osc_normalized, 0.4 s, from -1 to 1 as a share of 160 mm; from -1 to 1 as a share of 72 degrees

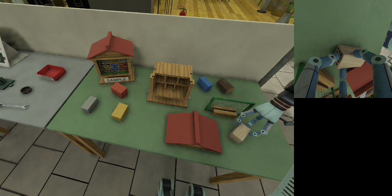R 401 -210 43, -29 34 -90, -59 67 45, 42, tips 0 -18 147, 30 17 147, -31 18 147. Base. Camera 56 224 600, 61 12 -79, 19 -98 0

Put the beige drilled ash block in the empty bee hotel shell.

[0.001, 0.000, -0.064, 0.001, 0.002, 0.001, 1.00, 0.000, 0.120, -0.069, -0.132, -0.076, -0.078, 0.131, -0.076, -0.082, 0.000, 0.000, 0.000]
